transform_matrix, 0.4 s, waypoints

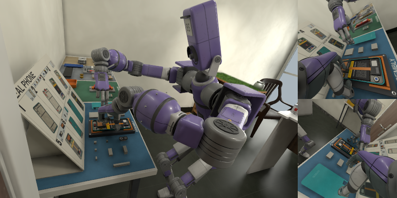R 563 -162 67, 0 -16 -99, 0 99 -16, 74, tips 15 3 124, 24 91 125, 6 92 125, -10 40 66. L 556 28 33, 2 -2 -100, -58 81 -3, 24, tips 16 -20 106, 16 -73 108, 6 -44 74, -10 -40 66. Base. Camera 643 568 442, -38 -82 -42, -93 34 17
right matrix: -1.000 0.003 0.002 0.563 0.002 0.988 -0.156 -0.162 -0.002 -0.156 -0.988 0.067; gripper: 0.074; thumb: 0.015 0.003 0.124; index: 0.024 0.091 0.125; middle: 0.006 0.092 0.125; ring: -0.010 0.040 0.066
left matrix: -0.814 -0.581 0.020 0.556 -0.581 0.814 -0.016 0.028 -0.007 -0.025 -1.000 0.033; gripper: 0.024; thumb: 0.016 -0.020 0.106; index: 0.016 -0.073 0.108; middle: 0.006 -0.044 0.074; ring: -0.010 -0.040 0.066
base: 0.000 0.000 0.000

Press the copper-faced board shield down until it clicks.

right matrix: -1.000 0.003 0.002 0.577 0.002 0.988 -0.156 -0.093 -0.003 -0.156 -0.988 0.065; middle: 0.006 0.092 0.126; ring: -0.010 0.040 0.065
left matrix: -0.593 -0.805 0.022 0.539 -0.805 0.593 -0.008 0.049 -0.007 -0.023 -1.000 0.032; index: 0.016 -0.074 0.108; middle: 0.006 -0.044 0.075; ring: -0.010 -0.040 0.067
